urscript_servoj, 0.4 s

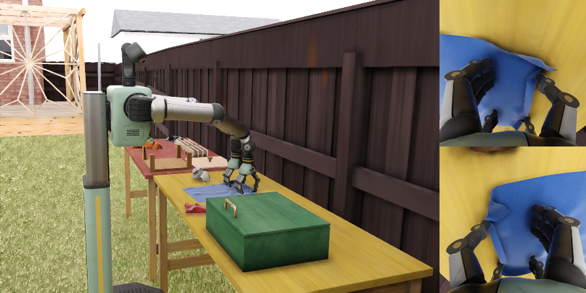R joints 88 -2 -128 46 -60 24 -39, 654 -72 18, -1 0 -100, -100 -6 1, 73, tips 0 -50 144, 23 40 147, 0 40 147, -23 40 147. L joints 88 0 -125 49 -62 22 -31, 642 71 17, -2 0 -100, 100 7 -2, 72, tips 0 51 143, 23 -41 146, 0 -39 146, -23 -42 146. Torso joints 776. Base. Camera -209 -2018 634, 33 93 -18, 94 -34 1
servoj([1.5408, -0.0304, -2.2349, 0.7996, -1.0460, 0.4231, -0.6813]) # right
rq_move(108) # right
set_thumb([0.000, -0.050, 0.144]) # right
set_index([0.023, 0.040, 0.147]) # right
set_middle([0.000, 0.040, 0.147]) # right
set_ring([-0.023, 0.040, 0.147]) # right
servoj([1.5392, -0.0023, -2.1865, 0.8542, -1.0754, 0.3762, -0.5465]) # left
rq_move(110) # left
set_thumb([0.000, 0.051, 0.143]) # left
set_index([0.023, -0.041, 0.146]) # left
set_middle([0.000, -0.039, 0.146]) # left
set_ring([-0.023, -0.042, 0.146]) # left
set_torso([0.776])
set_base([0.000, 0.000, 0.0000])

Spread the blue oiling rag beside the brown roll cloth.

servoj([1.5257, -0.0605, -2.2602, 0.7329, -1.0419, 0.4577, -0.7024]) # right
rq_move(150) # right
set_thumb([0.000, -0.037, 0.145]) # right
set_index([0.023, 0.031, 0.147]) # right
set_middle([0.000, 0.031, 0.147]) # right
set_ring([-0.023, 0.030, 0.147]) # right
servoj([1.5273, -0.0299, -2.2069, 0.7926, -1.0733, 0.4070, -0.5687]) # left
rq_move(146) # left
set_thumb([0.000, 0.038, 0.144]) # left
set_index([0.023, -0.034, 0.146]) # left
set_middle([0.000, -0.034, 0.146]) # left
set_ring([-0.023, -0.034, 0.146]) # left
